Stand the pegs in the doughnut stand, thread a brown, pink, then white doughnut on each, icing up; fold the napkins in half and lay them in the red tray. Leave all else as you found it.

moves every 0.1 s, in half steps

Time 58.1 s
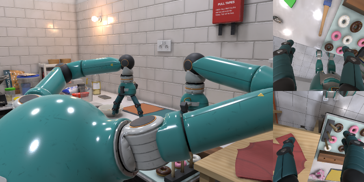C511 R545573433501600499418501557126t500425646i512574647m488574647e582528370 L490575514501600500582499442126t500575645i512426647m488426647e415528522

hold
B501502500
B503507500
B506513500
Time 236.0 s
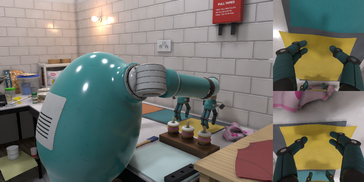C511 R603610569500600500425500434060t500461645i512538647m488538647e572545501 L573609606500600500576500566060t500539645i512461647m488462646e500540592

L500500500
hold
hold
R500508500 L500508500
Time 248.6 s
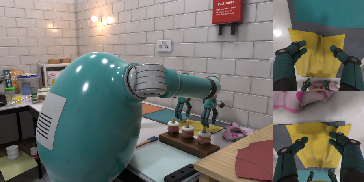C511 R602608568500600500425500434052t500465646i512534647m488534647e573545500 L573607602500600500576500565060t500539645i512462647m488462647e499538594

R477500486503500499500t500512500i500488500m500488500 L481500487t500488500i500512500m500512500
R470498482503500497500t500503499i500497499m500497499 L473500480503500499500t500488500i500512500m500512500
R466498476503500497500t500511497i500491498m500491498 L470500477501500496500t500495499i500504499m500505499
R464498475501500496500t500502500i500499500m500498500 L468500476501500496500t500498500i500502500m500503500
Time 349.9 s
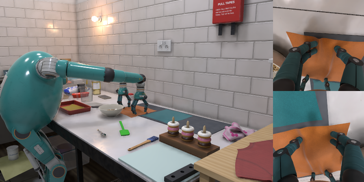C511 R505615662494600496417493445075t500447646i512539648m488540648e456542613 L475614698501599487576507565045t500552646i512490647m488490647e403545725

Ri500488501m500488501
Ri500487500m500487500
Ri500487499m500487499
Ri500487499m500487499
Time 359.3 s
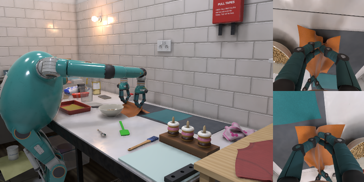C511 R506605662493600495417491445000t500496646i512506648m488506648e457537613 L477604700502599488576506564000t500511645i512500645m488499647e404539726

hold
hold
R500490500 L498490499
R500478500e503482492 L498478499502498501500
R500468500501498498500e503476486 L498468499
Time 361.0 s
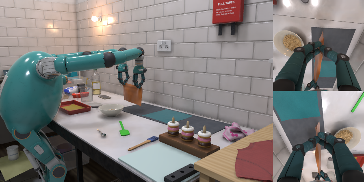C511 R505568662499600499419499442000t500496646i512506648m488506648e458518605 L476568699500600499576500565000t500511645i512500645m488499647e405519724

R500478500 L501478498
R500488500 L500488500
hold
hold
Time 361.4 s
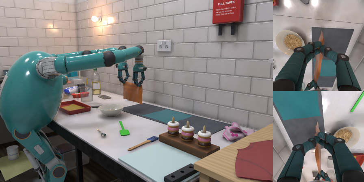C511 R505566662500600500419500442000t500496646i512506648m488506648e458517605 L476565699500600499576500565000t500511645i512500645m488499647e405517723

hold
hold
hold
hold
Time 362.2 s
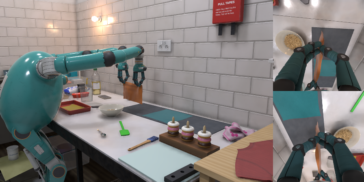C511 R505566662500600500419500442000t500496646i512506648m488506648e458517605 L476565699500600499576500565000t500511645i512500645m488499647e405517723

hold
hold
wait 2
B496499504
B486498515
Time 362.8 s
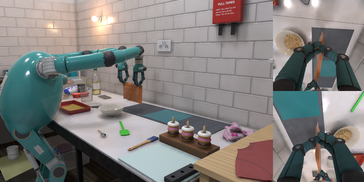C511 R505566662499600500419500442000t500496646i512506648m488506648e458517605 L476566700500600499576501565000t500511645i512500645m488499647e405517723

B472496530
B459493543
B449491554
B443489561
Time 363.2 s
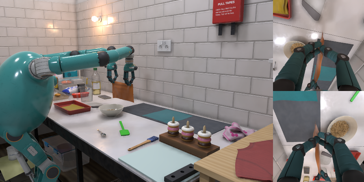C511 R485566674499600500428500431000t500496646i512506648m488506648e448517610 L450565707500600499566500575000t500511645i512500645m488499647e382517721

B440488565
B440489564
R501500498501500498500 L501500498502500501500 B445490559
B452491551
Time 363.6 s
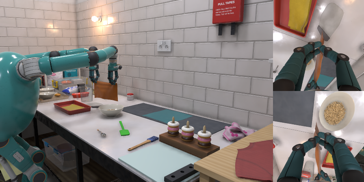C511 R456566685500600500442500418000t500496646i512506648m488506648e432517615 L416565711500600500550500586000t500511645i512500645m488499647e345517712

B463493541
B475496528
L503502503 B489498513
hold
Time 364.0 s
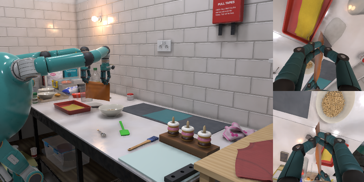C511 R445566688501600500448501415000t500496646i512506648m488506648e424517617 L403565710500600500544500590000t500511645i512500645m488499647e329517705

hold
hold
hold
hold
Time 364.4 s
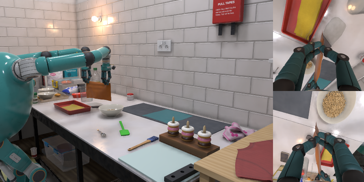C511 R446566688500600500448500415000t500496646i512506648m488506648e425517617 L404565711500600500544500590000t500511645i512500645m488499647e330517705

hold
hold
hold
hold
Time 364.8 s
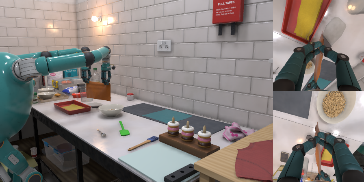C511 R446566688500600500448500415000t500496646i512506648m488506648e425517617 L404565711500600500544500590000t500511645i512500645m488499647e330517705

hold
hold
hold
hold
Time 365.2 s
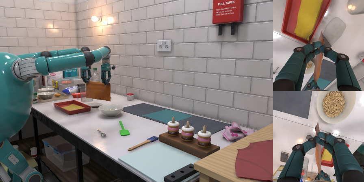C511 R446566688500600500448500415000t500496646i512506648m488506648e425517617 L404565711500600500544500590000t500511645i512500645m488499647e330517705

hold
hold
hold
hold
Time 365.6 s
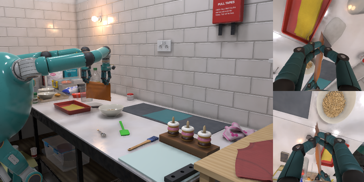C511 R446566688500600500448500415000t500496646i512506648m488506648e425517617 L404565711500600500544500590000t500511645i512500645m488499647e330517705

hold
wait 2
R492502504500502500500 L496504507500502500500
R483506507500506500500 L489506513500506500500
R473510510500508500500 L482510521500508500500
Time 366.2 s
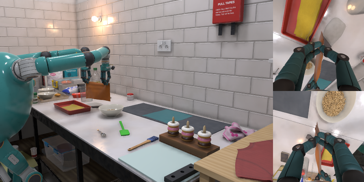C511 R444567689500600500446500416000t500496646i512506648m488506648e425517617 L403566712500600500546500589000t500511645i512500645m488499647e329517707

R469512511500510500500 L479510525500510500500
R464514513500512500500 L476514528500512500500
R459514516499514502500 L474516533500514500500
R451516519499516502500m500487494 L468518540500518500500
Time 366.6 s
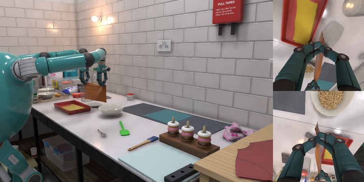C511 R436570692500600500439500421000t500496646i512506648m488506648e424519618 L398569718500600500554500584000t500511645i512500645m488499647e323519713

R447518520499518502500 L464518543499518502500
R444520521500520500500 L464520545499518502500
R442520521500520500500 L463522547498520499500
R442522523499520502500e487506519 L461522546498522499500
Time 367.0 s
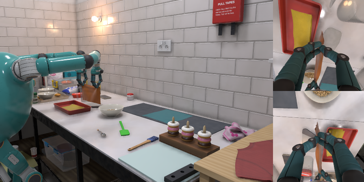C511 R424574696500600500428500430000t500496646i512506648m488506648e422522621 L390573728500600500565500576000t500511645i512500645m488500647e316522720

R442522523499520502500 L462520544500520500500
R449520519500518500500 L468522540500518500500
R458522513500514500500 L472524533500516500500
R470526507499508502500 L481526519
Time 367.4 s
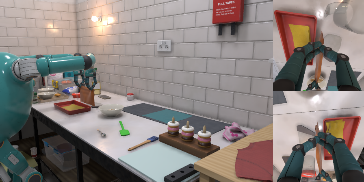C511 R413578700500600500420500440000t500496646i512506648m488505648e420523626 L383578737500600500575500566000t500511645i512500645m488500647e309524725

R482530502499504502500 L489528509
R492530499 L493528502
R494526498 L494524498
R497520497 L496520499
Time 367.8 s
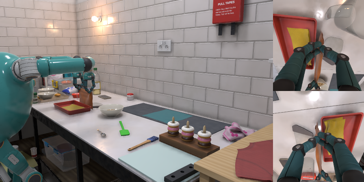C511 R411584700500600500419500442000t500496646i512506648m488505648e419527626 L381584738500600500576500565000t500511645i512500645m488500647e307527726

R497514497 L498516499
R500508500 L501508498500502500500
hold
R500500500 L500500500500500500500
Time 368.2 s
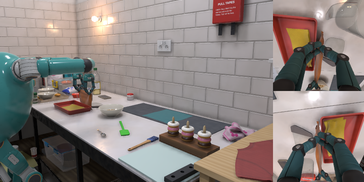C511 R410587700500600500419499442000t500496646i512506648m488505648e419528626 L381586737500600500576500565000t500511645i512500645m488500647e306528726

hold
hold
hold
hold
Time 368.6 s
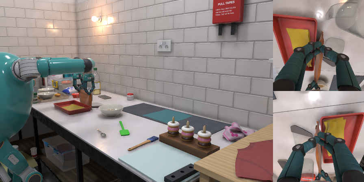C511 R410587700499600500419499442000t500496646i512506648m488505648e419528626 L381586737500600500576500565000t500511645i512500645m488500647e306528726

hold
hold
R495502496 L495502496
R488506492 L488506492
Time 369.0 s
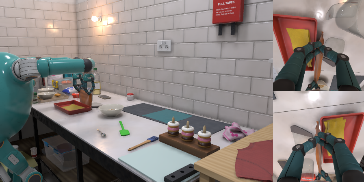C511 R410587700500600500419499442000t500496646i512506648m488505648e420528626 L380586737500600500576500565000t500511645i512500645m488500647e306528726

R483508488 L483508488
R480510485 L480510485
R477514482 L474514483
R474516478e508502488 L473516480
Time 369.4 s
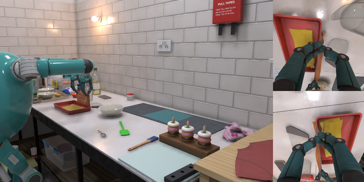C511 R406589697500600500419500442000t500496646i512506648m488505648e421529623 L376588734500600500576500565000t500511645i512500645m488500647e301530729

R472516478 L471516480
R473516480 L471518480
R474520478 L472520478
R474520478 L473520480
